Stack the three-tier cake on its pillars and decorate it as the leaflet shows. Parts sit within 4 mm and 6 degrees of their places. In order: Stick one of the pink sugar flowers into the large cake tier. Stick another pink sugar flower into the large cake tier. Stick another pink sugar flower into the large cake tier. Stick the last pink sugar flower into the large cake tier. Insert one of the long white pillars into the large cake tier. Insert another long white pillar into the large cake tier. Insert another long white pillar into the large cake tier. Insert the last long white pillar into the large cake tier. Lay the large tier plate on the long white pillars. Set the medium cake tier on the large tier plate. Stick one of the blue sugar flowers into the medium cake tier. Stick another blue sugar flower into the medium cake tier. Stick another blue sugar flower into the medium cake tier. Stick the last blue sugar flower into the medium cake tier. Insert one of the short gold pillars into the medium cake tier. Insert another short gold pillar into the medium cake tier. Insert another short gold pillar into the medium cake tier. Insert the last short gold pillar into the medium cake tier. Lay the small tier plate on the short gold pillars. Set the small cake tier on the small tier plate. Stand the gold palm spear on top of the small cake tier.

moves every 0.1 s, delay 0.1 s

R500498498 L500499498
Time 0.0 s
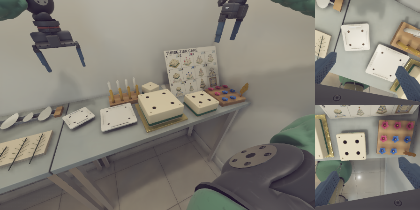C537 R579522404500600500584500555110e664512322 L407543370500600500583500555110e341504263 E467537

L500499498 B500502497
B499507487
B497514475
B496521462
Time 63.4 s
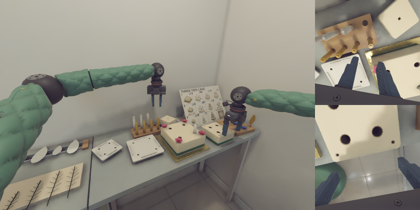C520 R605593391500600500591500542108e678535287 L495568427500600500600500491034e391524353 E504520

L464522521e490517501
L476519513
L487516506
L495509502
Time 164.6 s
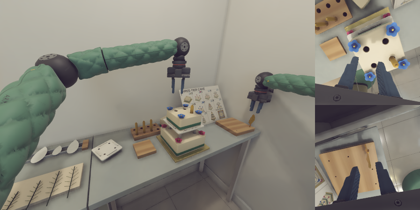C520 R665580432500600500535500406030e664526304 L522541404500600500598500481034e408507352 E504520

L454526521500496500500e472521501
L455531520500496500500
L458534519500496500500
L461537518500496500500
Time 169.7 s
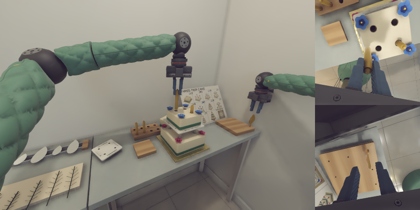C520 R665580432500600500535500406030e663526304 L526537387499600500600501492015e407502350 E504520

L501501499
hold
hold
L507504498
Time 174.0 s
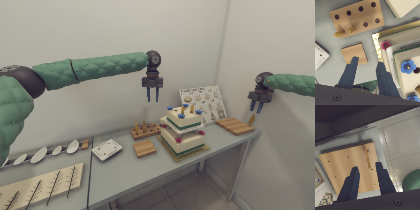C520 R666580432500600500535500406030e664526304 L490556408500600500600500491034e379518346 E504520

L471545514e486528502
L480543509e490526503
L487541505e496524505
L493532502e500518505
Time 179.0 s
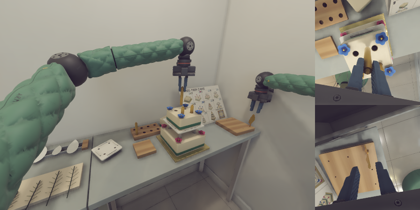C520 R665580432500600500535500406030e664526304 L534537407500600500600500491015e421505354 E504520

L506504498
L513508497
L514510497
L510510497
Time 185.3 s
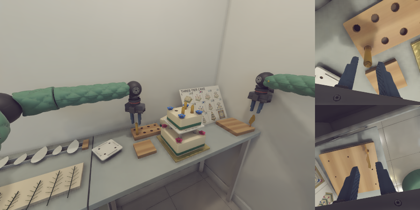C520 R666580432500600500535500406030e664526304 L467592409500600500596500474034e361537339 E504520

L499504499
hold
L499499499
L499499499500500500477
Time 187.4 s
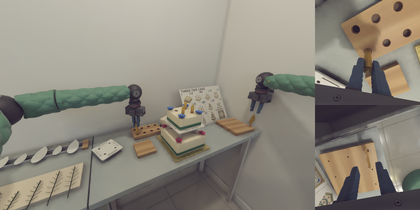C520 R666580432500600500535500406030e664526304 L467593409499600500596501474015e361538340 E504520

L503457498e510482503
L506448497e513479504
L512445497e519478507
L519446497e523478509
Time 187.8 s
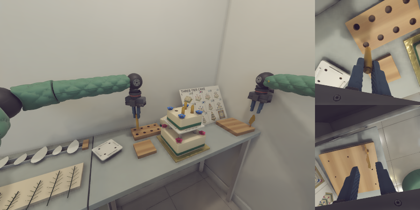C520 R666580432500600500535500406030e664526304 L470574409500600500596500474015e364529340 E504520

L527448496e529478512
L533451494e533480514
L536456493e536480514
L539458493e539479514
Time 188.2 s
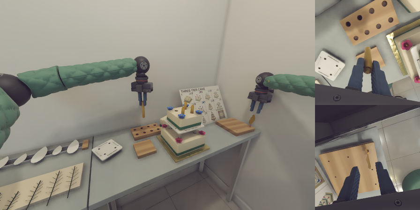C520 R666580432500600500535500406030e664526304 L483554407499600500597501474015e375518343 E504520

L542462492e542481514
L545465492e544483514
L548472492e547486515
L550476492e549487514
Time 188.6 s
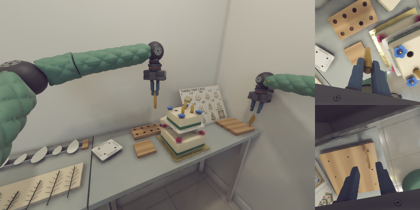C520 R666580432500600500535500406030e664526304 L502540404499600500597501474015e391509347 E504520

L547483492e547491513
L540491492e540496511
L528500494
L515507497
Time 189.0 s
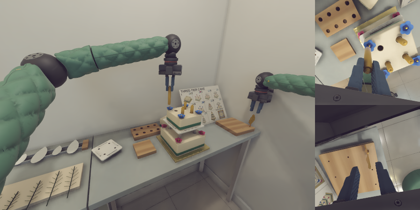C520 R665580432500600500535500406030e664526304 L519536402499600500596501474015e405505351 E504520

L505506499
L500502499
L499499498
hold
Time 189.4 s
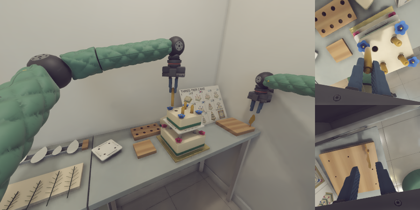C520 R665580432500600500535500406030e664526304 L521538402500600500597500474015e407506351 E504520

hold
hold
L506503496
L512508494
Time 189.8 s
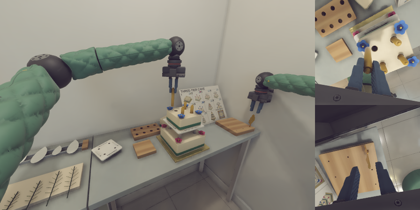C520 R665580432500600500535500406030e664526304 L522538401500600500597500474015e407506352 E504520

L513511494
L508510496
L502510497500500499500
L499511498e505508505
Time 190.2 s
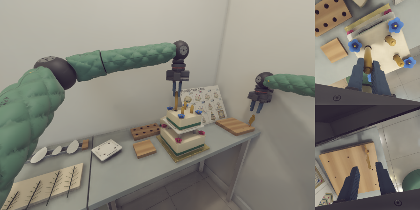C520 R665580432500600500535500406030e664526304 L526543400500600500596500474015e409508353 E504520

L498515499
L499519499
L499523499
L499522499
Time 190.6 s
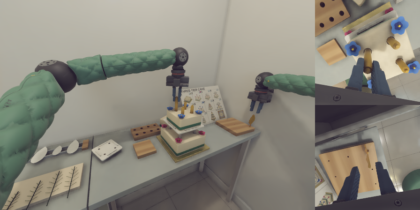C520 R665580432500600500535500406030e664526304 L526552400500600500596500474015e408512354 E504520

L499517499
L499513498
L499508499e506507504
L499506499e506505503
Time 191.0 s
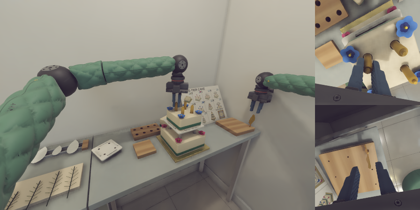C520 R665580432500600500535500406030e664526304 L526558400500600500596500474015e407515355 E504520

hold
hold
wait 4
L499499499500500500519
hold
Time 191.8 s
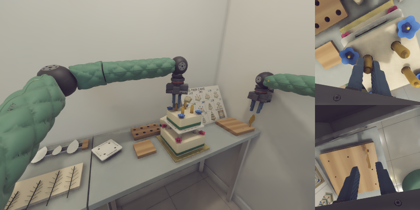C520 R665580432500600500535500406030e664526304 L526559400500600500596500474015e407514355 E504520

hold
hold
hold
hold
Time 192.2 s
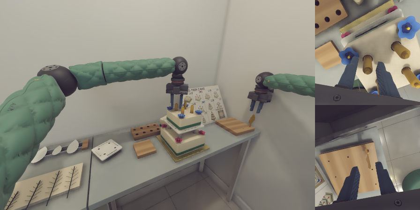C520 R665580432500600500535500406030e664526304 L526559400500600500596500474034e407515355 E504520

hold
hold
hold
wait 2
L499486499
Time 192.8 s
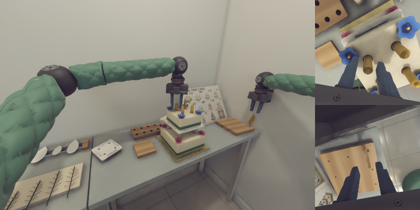C520 R665580432500600500535500406030e664526304 L526559400500600500596500474034e407515355 E504520

L498472498
L497457498
L493451497500501500540e508483495
L479454494500503500540e495484492
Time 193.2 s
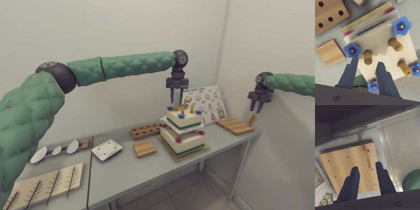C520 R665580432500600500535500406030e664526303 L526547399500600500596500474034e408508353 E504520

L464467491500504500540e479493491
L452490489500505500540e465506492
L449512488500506500540e459517493
L450526488500506500528e457523493
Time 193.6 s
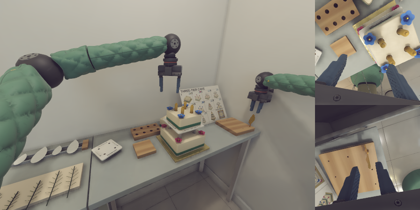C520 R665580432500600500535500406030e664526304 L511537396500600500595500468092e393508348 E504520

L452532488500506500500e458526492
L454533488499506500500e460526491
L455532488499505500500
L454532488500505500500
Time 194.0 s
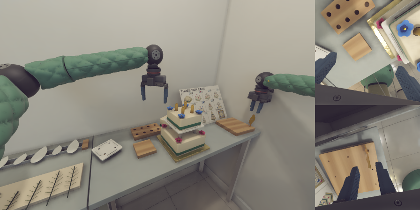C520 R666580432500600500535500406030e664526304 L494549392500600500592500460110e378515343 E504520

L453532488500505500500
L454532488500506500500e463525483
L454532489500506500500e465523481
L454533488500505501500e465524479
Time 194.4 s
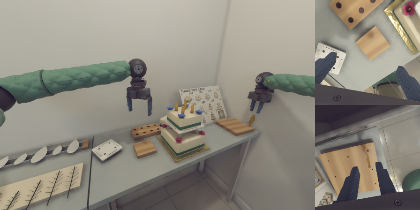C520 R666580432500600500535500406030e664526304 L473565387500600500588500452110e356527333 E504520

L454533488499505501500e466526478
L454533489500506500500e468525476
L453533489500506500500e467525473
L453534488500505500500e469525472
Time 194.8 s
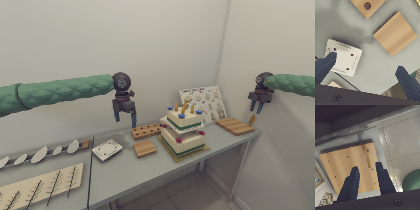C520 R666580432500600500535500406030e664526304 L454579382500600500584500445110e341537321 E504520

L456534488500505500500e473524473
L461534490500505500500e478522476
L468530492500504500500e483517480
L478524495
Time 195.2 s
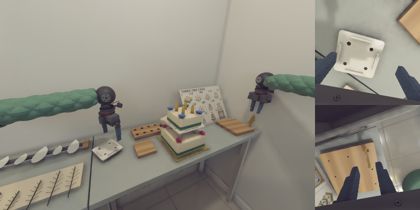C520 R666580432500600500535500406030e665526304 L437594378500600500579500439110e330545309 E504520

L488517497500501500500
L495509498
hold
hold
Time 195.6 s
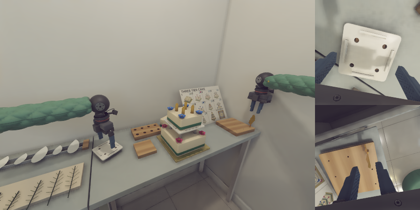C520 R666580432500600500535500406030e665526304 L433600377500600500579500438110e328548306 E504520

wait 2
L500499499
hold
L500498499
L500498499
hold
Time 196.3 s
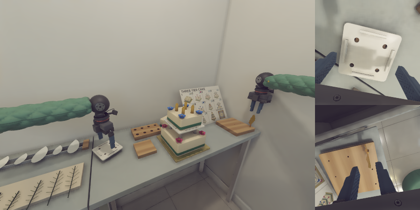C520 R666580432500600500535500406030e664526304 L433600377500600500579500438110e328548306 E504520

hold
L500509499
L499519499500501500500
L499520499
L499514499
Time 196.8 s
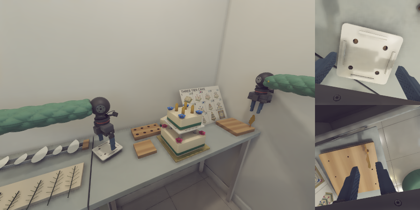C520 R666580432500600500535500406030e664526304 L433605377500600500578500438110e328550307 E504520

L500508499
L500504499
L500502499
hold
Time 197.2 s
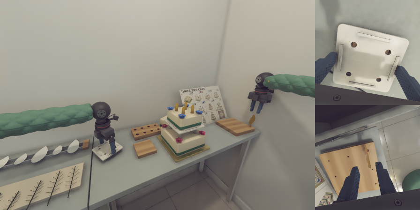C520 R666580432500600500535500406030e665526304 L433609377500600500578500437110e328551307 E504520

hold
L499499499500500500488
hold
hold
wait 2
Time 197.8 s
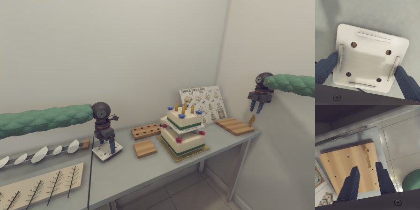C520 R666580432500600500535500406030e664526304 L433609377500600500578500437104e328551307 E504520

L500499499500500500492
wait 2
L500487499
L501474499
L507459500e510484511
L515450502500502500500e513480516
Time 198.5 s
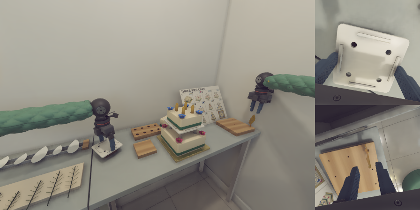C520 R666580432500600500535500406030e665526304 L434600377500600500578500437104e329548307 E504520

L523447504500503500500e520477523
L530450505500504500500
L536454506500504500500
L539457506500505500500
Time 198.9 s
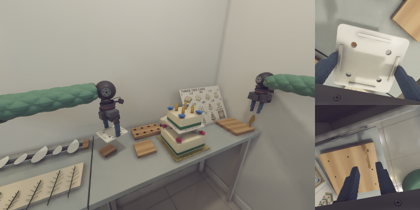C520 R666580432500600500535500406030e664526304 L443582379500600500575500434104e334540314 E504520

L542460506500506500500e536478534
L543461506501506500500e538477533
L543464507501505500500e539478531
L545464507500506500500e542479531
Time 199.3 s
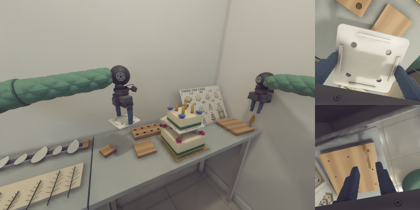C520 R666580432500600500535500406030e664526304 L463565383499600500569500428104e351528328 E504520

L547467508500506500500e545482531
L548470508500506499500e546484530
L550473508500507499500e548486529
L551476508500507499500e550486527
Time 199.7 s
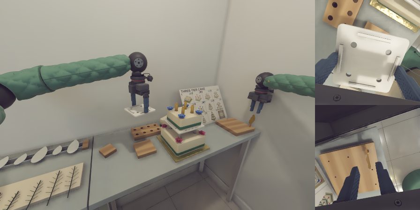C520 R666580432500600500535500406030e664526304 L484552387500600499562500422104e368520340 E504520

L551482508501507500500e552489526
L553484509501507500500e555492526
L555489509501507500500e556494524
L556492509500507499500e557496522
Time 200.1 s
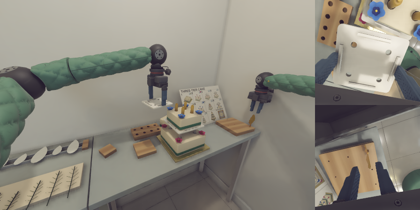C520 R666580432500600500535500406030e664526304 L506546391499600500554500416104e389514349 E504520

L556496509500507499500e558499521
L554498509500507500500e557501519
L549501508501507500500e553503516
L541503506501506499500e545505512
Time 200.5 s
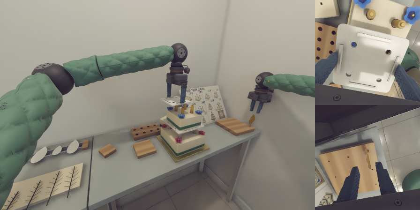C520 R665580432500600500535500406030e664526304 L528546395499600499545500411104e410513355 E504520

L527507504
L515509502500502500500
L506506500
hold
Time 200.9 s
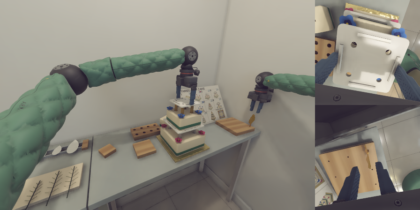C520 R665580432500600500535500406030e664526303 L537549396499600499542500409104e418514357 E504520

L499498499501500499500
hold
hold
hold
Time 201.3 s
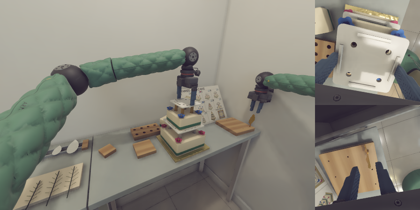C520 R665580432500600500535500406030e664526304 L537549396500600500542500409104e418514357 E504520

hold
L498498499
L497498498
hold
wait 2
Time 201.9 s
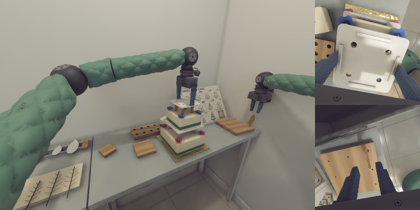C520 R665580432500600500535500406030e664526304 L536549396500600500542500409104e417514357 E504520

L498499500
hold
L498500500
L499501499
L499502499
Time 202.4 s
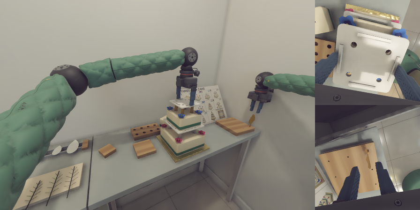C520 R665580432500600500535500406030e664526304 L536550396500600500542500409104e417515357 E504520

L499503498
L499502499
L499502499
hold
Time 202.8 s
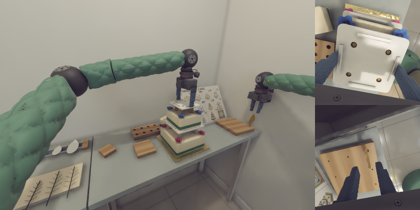C520 R665580432500600500535500406030e664526304 L536552396500600500542500409104e417515358 E504520

hold
hold
L498498499500500500510
hold
hold
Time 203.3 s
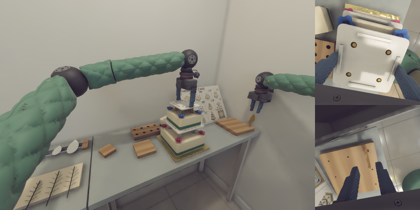C520 R665580432500600500535500406030e664526304 L536552396500600500542500409110e417516358 E504520

hold
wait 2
L499487499
L498475502500499500500
L494467514500496500500
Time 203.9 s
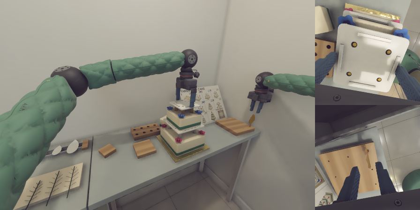C520 R665580432500600500535500406030e664526303 L536549397500600500542500409110e417514357 E504520

L489470528500493500500e513491499
L485481542500490500500e514496501
L483496548500488500500e514505504
L482509551500487500500e515513507
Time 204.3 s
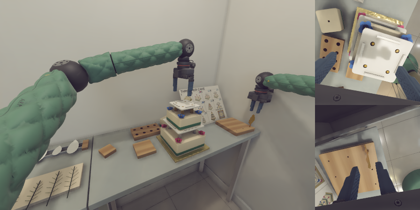C520 R665580432500600500535500406030e664526304 L533539407500600500550500413110e419510356 E504520

L482517549501488500500e515516508
L483524545501489500500e514520509
L484529541501490500500e515523510
L486537537501491500500e515526511
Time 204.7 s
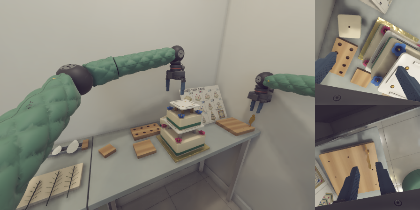C520 R665580432500600500535500406030e664526303 L525547430500600499565499424110e422516359 E504520

L488543531501492500500e513528511
L491548524501494500500e510530510
L493550517501496500500e509531510
L495553511501497500500e507533509
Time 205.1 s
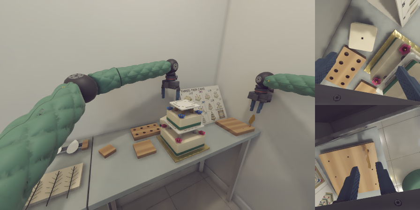C520 R665580432500600500535500406030e664526303 L521566442500600500573500431110e423527362 E504520

L496552507500498500500e507533508
L497548503e507531507
L498540501e506526505
L499530499
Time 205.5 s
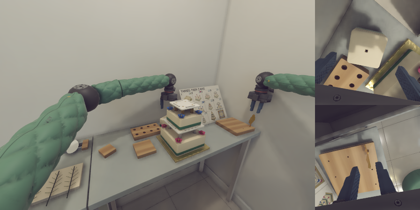C520 R665580432500600500535500406030e664526303 L520587445499600499574500433110e422536364 E504520

L499520498
L499509498
L499502499
hold
